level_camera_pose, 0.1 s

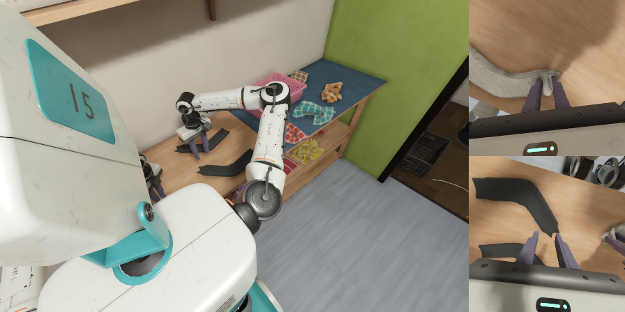R -201 662 607, 0 100 0, -74 0 -67, 40. L -380 756 448, 0 100 0, 25 0 97, 24. Base. Camera 773, -7 75 66, 100 9 0
R450666402500600500426500433040 L405689362500600500525500597024 B500500500

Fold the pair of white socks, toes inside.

L405689361500600500525500597016
